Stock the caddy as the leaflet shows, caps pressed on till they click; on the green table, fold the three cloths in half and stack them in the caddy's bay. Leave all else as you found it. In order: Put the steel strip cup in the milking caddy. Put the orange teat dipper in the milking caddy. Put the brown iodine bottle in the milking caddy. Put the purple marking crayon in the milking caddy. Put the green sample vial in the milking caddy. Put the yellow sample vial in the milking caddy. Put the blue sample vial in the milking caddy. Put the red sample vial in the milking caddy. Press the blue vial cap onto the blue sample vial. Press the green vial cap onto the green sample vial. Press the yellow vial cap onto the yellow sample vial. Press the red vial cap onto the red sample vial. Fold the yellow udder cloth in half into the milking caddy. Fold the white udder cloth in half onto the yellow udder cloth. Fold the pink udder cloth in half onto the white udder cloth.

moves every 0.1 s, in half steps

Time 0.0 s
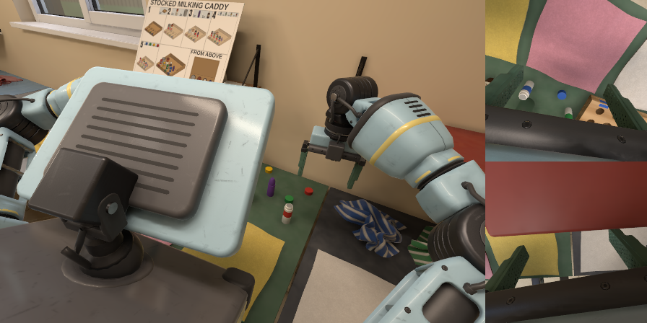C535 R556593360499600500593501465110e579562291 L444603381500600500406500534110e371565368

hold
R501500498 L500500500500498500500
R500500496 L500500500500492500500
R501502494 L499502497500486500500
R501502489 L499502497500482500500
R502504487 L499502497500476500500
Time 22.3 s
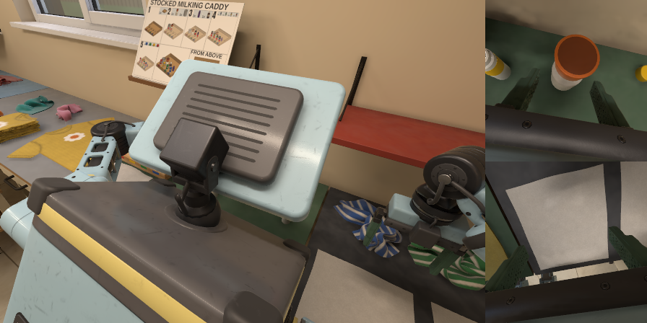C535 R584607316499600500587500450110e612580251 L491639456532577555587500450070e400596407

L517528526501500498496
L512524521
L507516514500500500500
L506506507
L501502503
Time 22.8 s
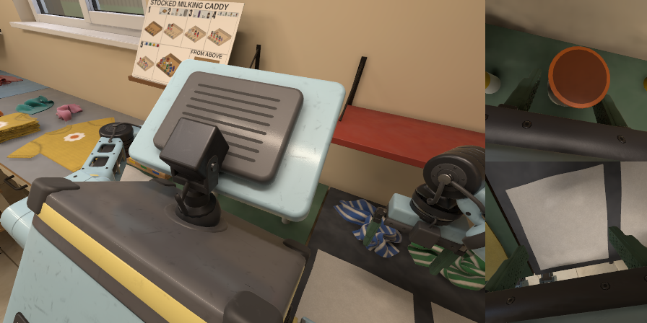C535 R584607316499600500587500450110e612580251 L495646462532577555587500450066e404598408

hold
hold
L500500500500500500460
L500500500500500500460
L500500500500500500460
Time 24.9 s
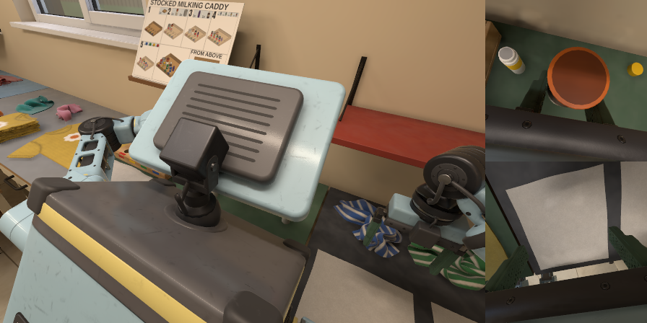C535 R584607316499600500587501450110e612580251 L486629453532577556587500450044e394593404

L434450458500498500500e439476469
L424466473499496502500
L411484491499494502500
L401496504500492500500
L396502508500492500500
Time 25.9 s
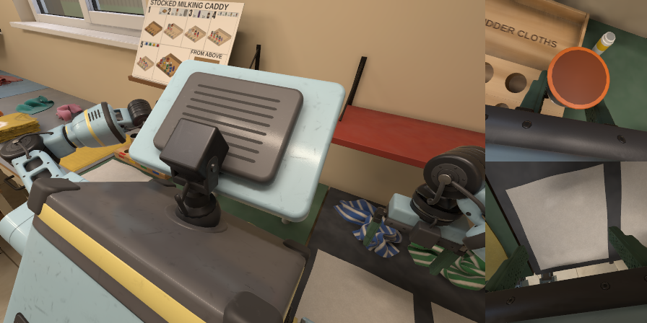C535 R584607316499600500587501450110e612580251 L437621450526576559591500459044e358596379

L410510546499498502500
L411510548
L412510549
L413510547
L419512546
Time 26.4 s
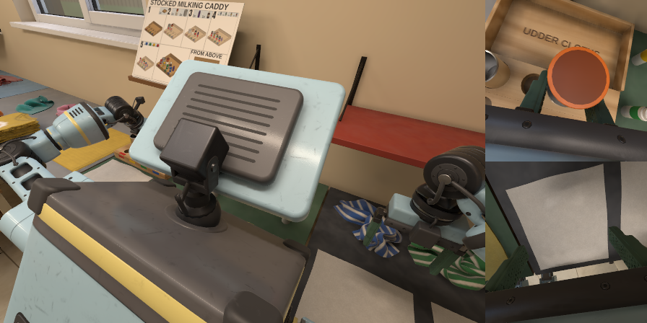C535 R584607316499600500587501450110e612580251 L410625464526577558592500460044e353598372

L430514540
L451522528
L471532515
L488534506
L497528501
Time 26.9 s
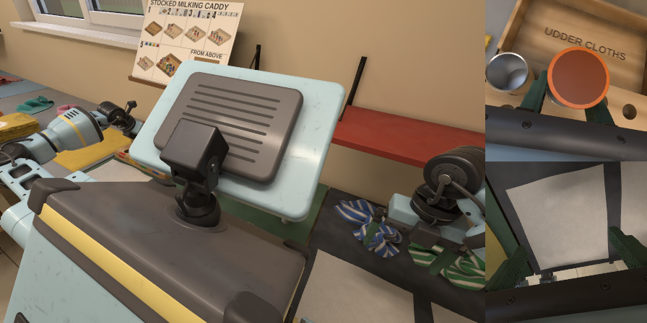C535 R584607316499600500587500450110e612580251 L401632470525577559592500460044e351599370

L500516500
hold
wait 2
L500502500
L499506502
L499508502
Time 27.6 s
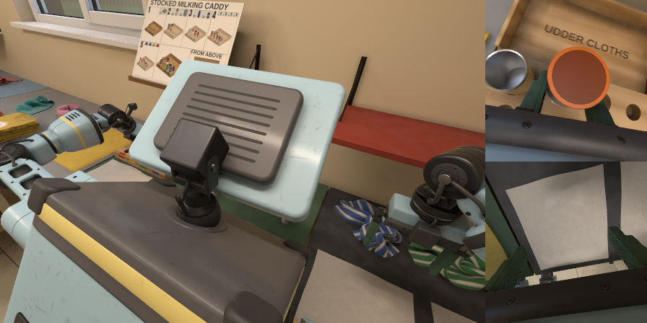C535 R584607316499600500587500450110e612580251 L401634470525577559592500460044e351599370

L500510500
L500512500
L500512500
L500510500
L500510500
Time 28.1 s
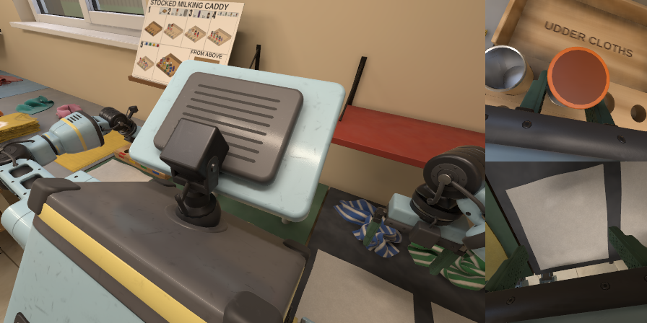C535 R584607316499600500587500450110e612580251 L401636470525577559592500460044e351599370

L500512500
L500512500
L500510500
L500510500
L500512500
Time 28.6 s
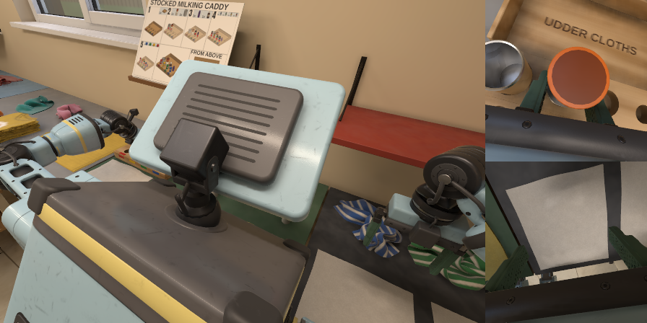C535 R584607316499600500587500450110e612580251 L401640470525577559592500460044e351599370

L500512500
L500510500
L500510500
L500512500
L500512500
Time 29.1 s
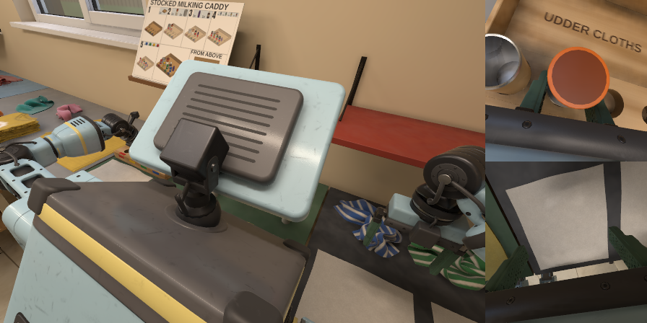C535 R584607316499600500587500450110e612580251 L401643470526577559592500460044e351599370

L500512500
L500500500
hold
hold
hold
hold
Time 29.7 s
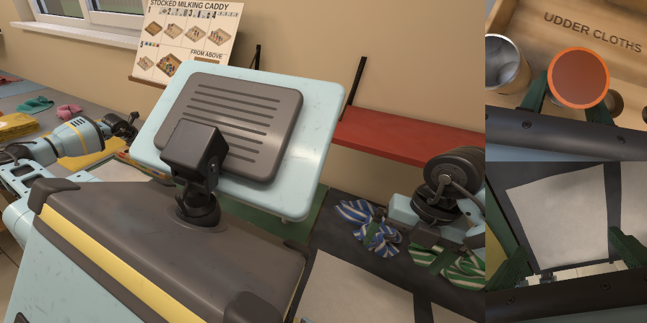C535 R584607316499600500587500450110e612580251 L401643470525577559592500460044e351599370

hold
L500500500500500500514
hold
hold
hold
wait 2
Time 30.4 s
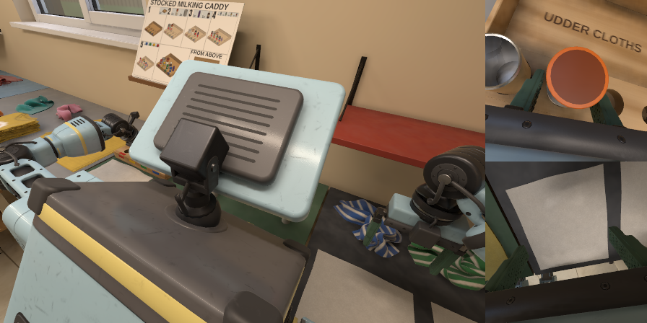C535 R584607316499600500587500450110e612580251 L401643470525577559592500460058e351599370

L497490492
L492480483
L488468474
L484456468
L482446458
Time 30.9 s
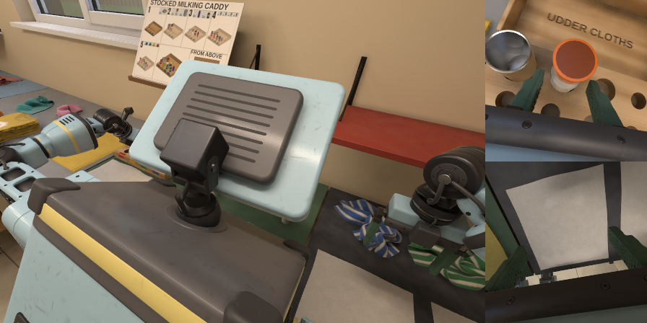C535 R584607316499600500587500450110e612580251 L398636465525577559592500460058e349599365

L486440451
L509450444498502499500
L538466443497504501503
L563482441497506501500
L579492440497506501504e500506504
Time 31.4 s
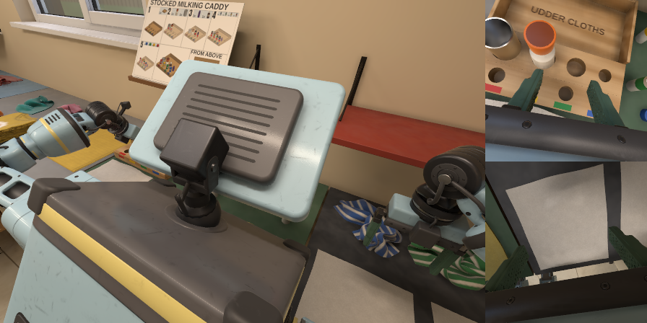C535 R585607316499600500587500450110e612580251 L406624448527578557590500457062e345598358

L586496441497506501500
L588496444497508501500
L589502447496508500500
L592502451496508500500
L592504451497508501500
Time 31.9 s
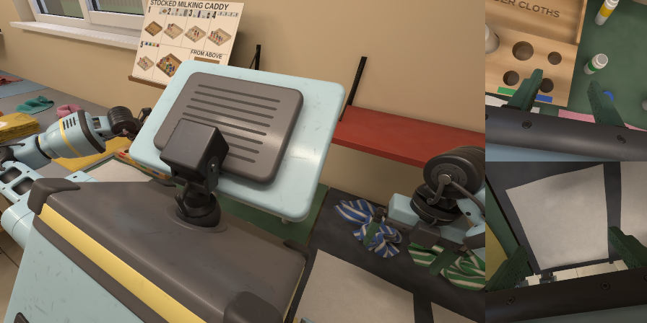C535 R584607316499600500587500450110e612580251 L431624434530579553587500451062e349598365

L591504452497506501503
L593504453497506501500
L593504453497508501504
Re499500502 L594504451497508501500e558494569
L592504451498508499500e565490568
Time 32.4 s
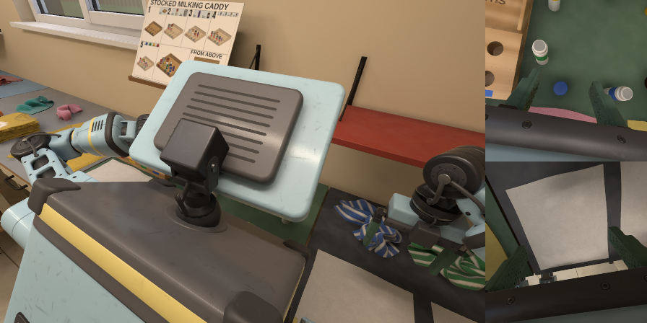C535 R584607316500600500587500450110e612580251 L456625421532581550584500446066e361597383

L592502451500508500500e578490570
L592506451497508501503e586492570
L593504453497508501500e597492566
L593504453497508501500e602490560
L591506452e610492552
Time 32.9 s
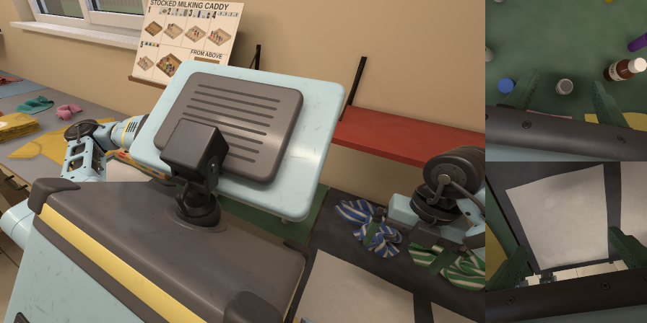C535 R584607316499600500587500450110e612580251 L481626408535582546580500440069e386594401

L590510454500506500500e608492542
L585522461
L576530470
L563530474
L552526478
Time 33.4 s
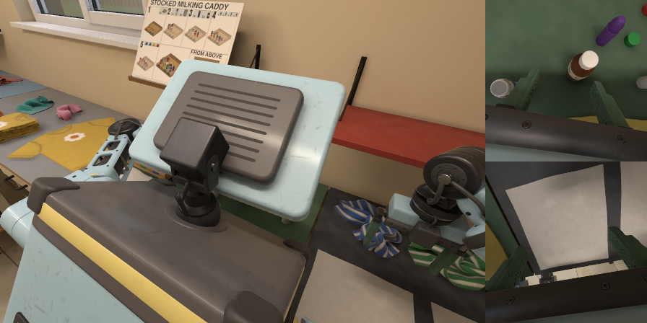C535 R585607316499600500587500450110e612580251 L500632399535582546579500439069e412595409

L539520483
L527514489
L513508495
hold
L500500500
hold
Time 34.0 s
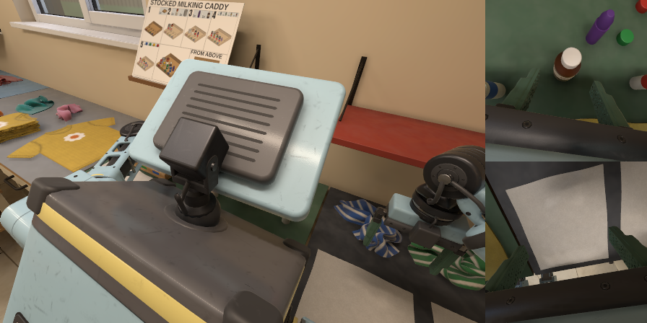C535 R584607316499600500587500450110e612580251 L506635397536581546579500439069e420597410

hold
L505506504
L506516510499500502496
L512526517e502506501
L515530520500500500496
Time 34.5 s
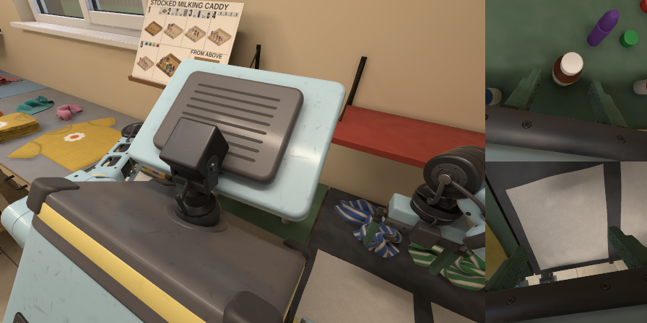C535 R584607316499600500587500450110e612580251 L508639399535582545579500439061e421598410

L517532521
L517534521
L514528518
L509520513
hold
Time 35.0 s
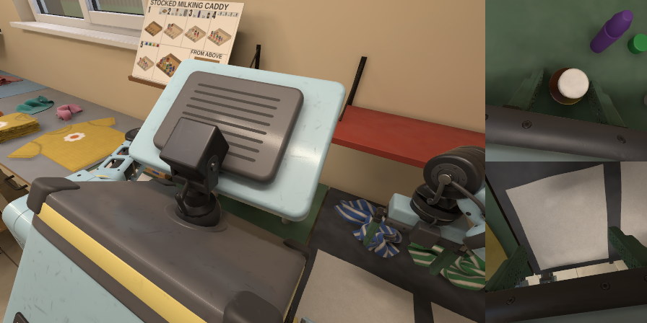C535 R585607316499600500587500450110e612580251 L512646404535582545579500439061e422603410

L501502503
L500500500
hold
L500500500500500500460
L500500500500500500460
L500500500500500500460
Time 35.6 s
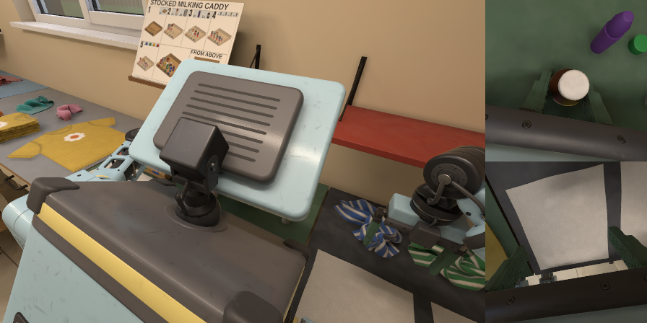C535 R584607316499600500587500450110e612580251 L512646404535582546579500439039e422603410

L500500500500500500460
hold
hold
L500488500
L498474499
L497458501
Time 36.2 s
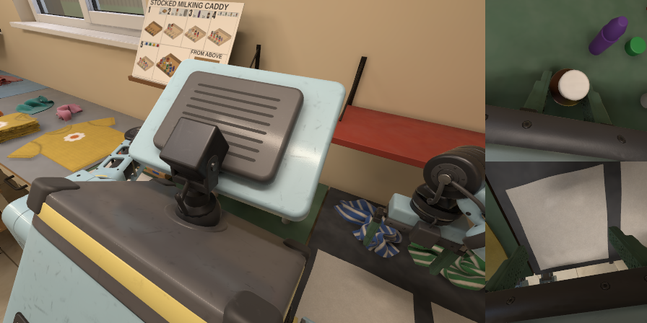C535 R585607316499600500587500450110e612580251 L511643404535582545579500439039e422602410

L497444501
L494432504e496462500
L487428509e487458498
L464438525500496500500e460468496
L440452542500494500500e433480493
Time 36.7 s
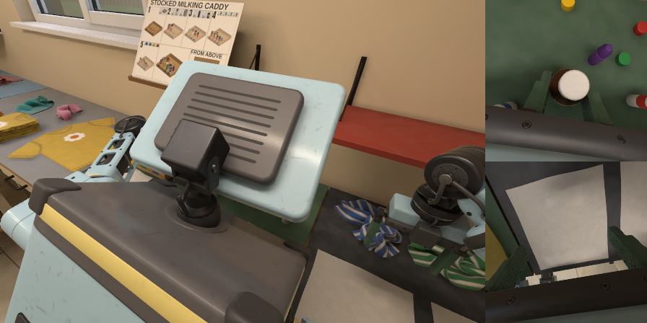C535 R585606316499600500587501450110e612580251 L508627407535582546580500439038e418593410

L426464553500494500500e415488488
L421472555500494500500e408494483
L418482552500494500500e411502478
L415492553500494500500e409510472
L413500552500494500500e412510467
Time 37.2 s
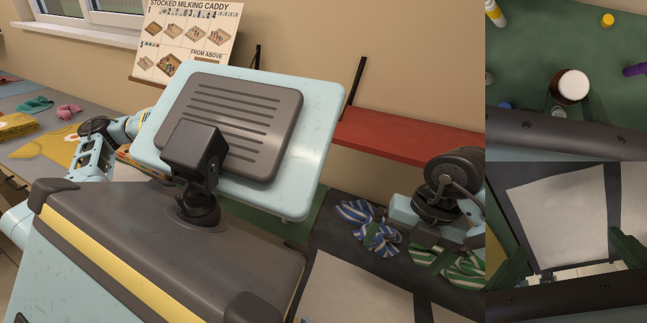C535 R585607316499600500587501450110e612580251 L484621422532582548583500444038e394592404

L412502551500494500500
L412504549500494500500
L412502551502492501500
L412502551502492501500
L412502551500494500500
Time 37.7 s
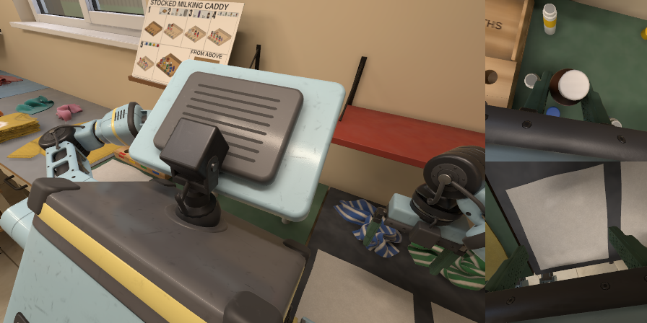C535 R584607316499600500587501450110e612580251 L460622436529582550586500449038e373595393

L412502551500494500500
L412502551500494500500
L412502549500494500500
L412502551500494500500
L412508549
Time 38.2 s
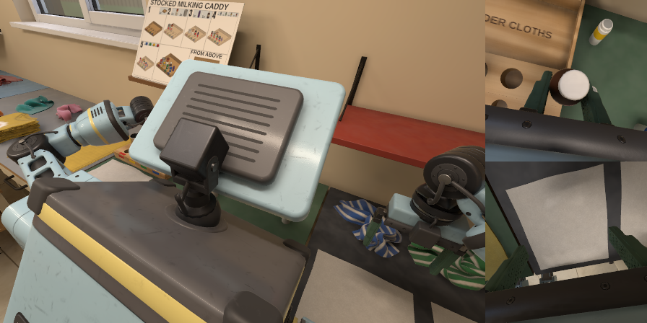C535 R584607316499600500587501450110e612580251 L436623450527582551589499454038e360597382

L415514548502496501500
L420518546
L430522540
L449528529
L469534519
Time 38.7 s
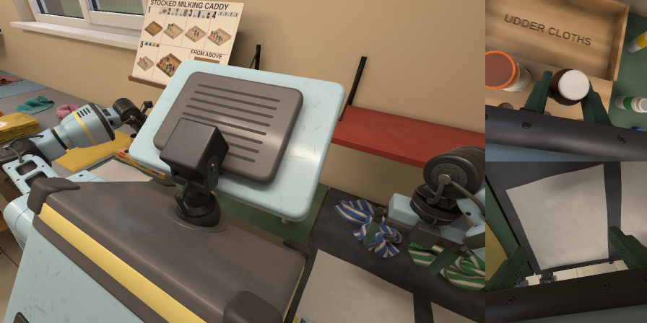C535 R584607316499600500587501450110e612580251 L418629460526582552589500455038e354598375

L487532509
L494526504
L498514499
L500504500
hold
L500500500
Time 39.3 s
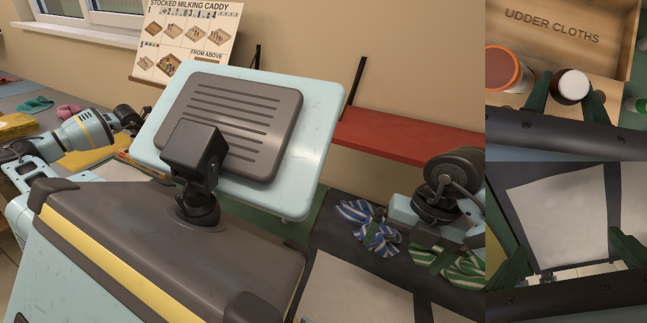C535 R584607316499600500587500450110e612580251 L417634461526582552589500455039e354598374

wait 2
L500500500
L500504500
L500508500
L500510500
L500512500
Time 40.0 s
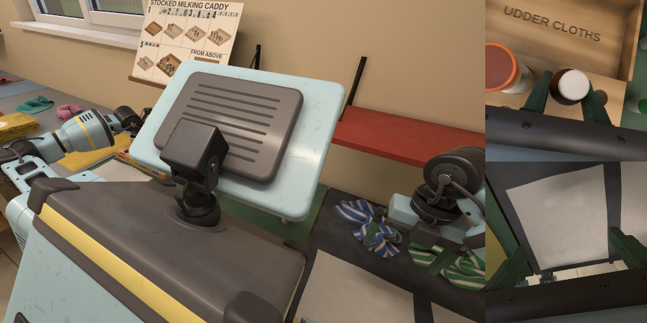C535 R584607316499600500587500450110e612580251 L417636461526582552589500455039e354598373

L500512500
L498512499
L498510499
L500510500
L500510500
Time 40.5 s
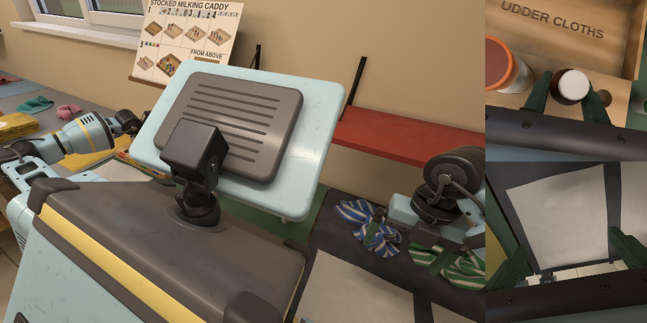C535 R584607316499600500587500450110e612580251 L416639461526582552589500455039e354598373

L501512498
L501512498
L500510500
L500510500
L500510500
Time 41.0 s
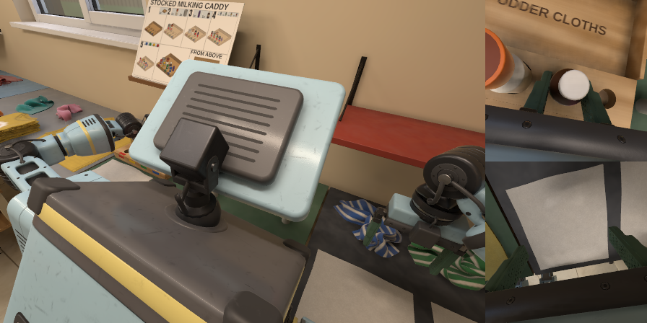C535 R584607316499600500587500450110e612580251 L416642461526582552589500455039e353599373

L500510500
L500510500
L500512500
L500512500
L500500500
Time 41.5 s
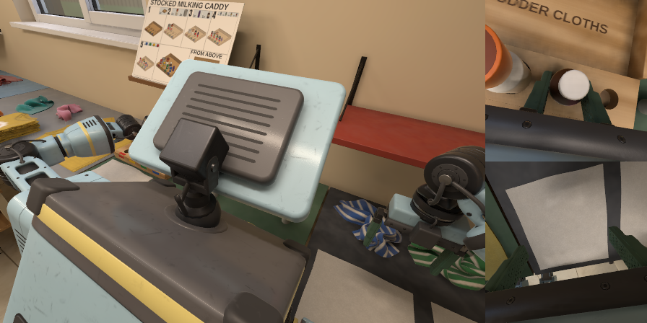C535 R585607316499600500587501450110e612580251 L416643461526581552589500455039e353599373

hold
hold
hold
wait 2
L500500500500500500514
hold
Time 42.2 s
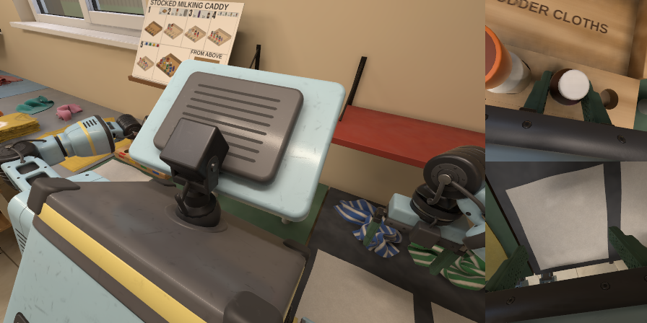C535 R584607316499600500587500450110e612580251 L416643461526582552589500455045e354599373

hold
hold
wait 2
L496490494
L493478486
L489466477
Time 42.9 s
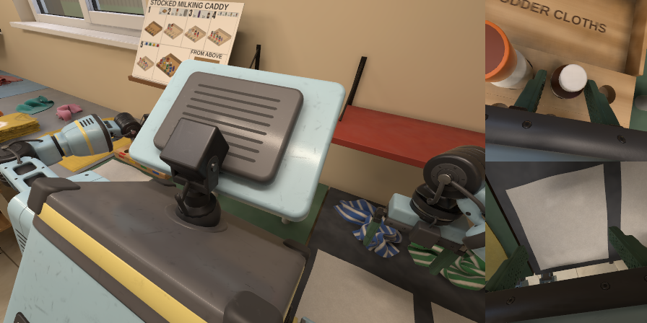C535 R584607316499600500587500450110e612580251 L415640459526582552589500455053e353598372

L487456472
L483444465
L487438458
L512450451498504499500
L545466446
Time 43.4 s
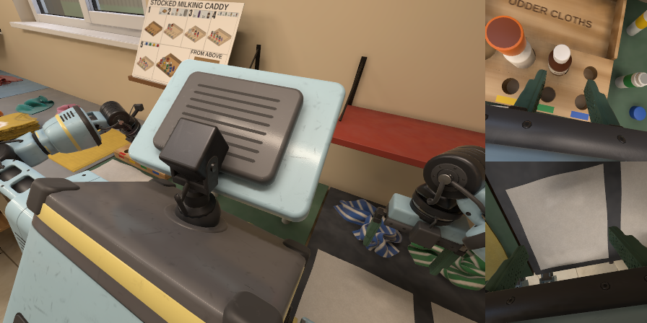C535 R584607316499600500587500450110e612580251 L415627448527582551589499454053e349596365

L570482445497506501500
L583490446499506502500
L588494449500508500500
L591498452498508499500
L594502460498508499500
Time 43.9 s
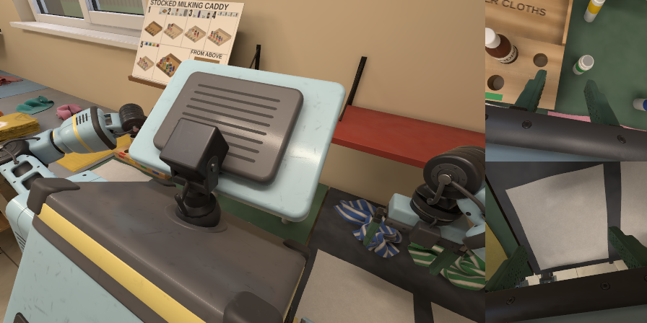C535 R584607316499600500587500450110e612580251 L436624435529582549586500449053e353597373

L597504464500508500500
L596504466500508500500e557506567
L597506464500508500500e561502567
L597504464500508500500
L597504464500508500500
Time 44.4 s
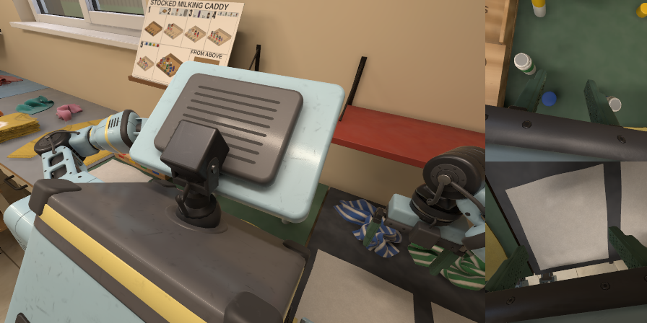C535 R585607316499600500587500450110e612580251 L464625424533582547582500442053e370599391

L596504466500508500500
L596506466500508500503
L596506466498508499500
L597506464498508499500
L597506464500508500500e596498535
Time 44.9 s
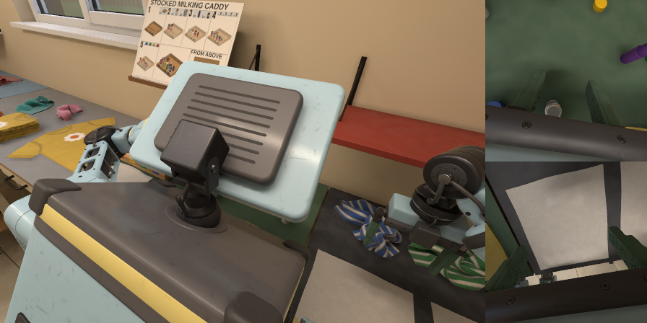C535 R584607316499600500587500450110e612580251 L491627415536582544577500437056e395601405

L596506466500508500500e598496527
L596508470501506498500e597500519
L594516474501504498500
L589522480
L581526488500502500500
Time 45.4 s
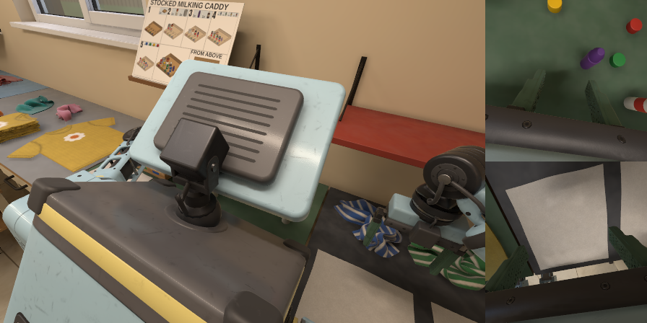C535 R585607316499600500587500450110e612580251 L516631408538582542575500434056e422601410

L570526493
L557522496
L544516496
L530512497
L514506498
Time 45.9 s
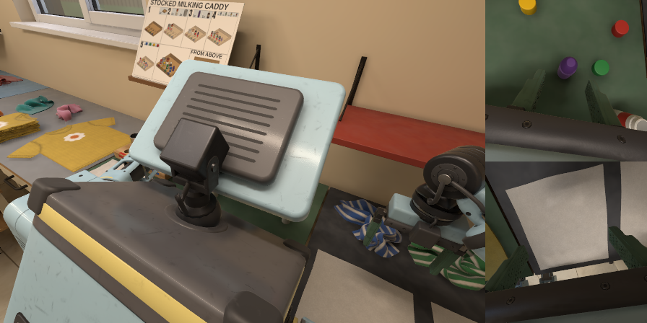C535 R585607316499600500587500450110e612580251 L528636407538582542574500433056e436604409

hold
L500498500
hold
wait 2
L503508504
L507516508500500500496
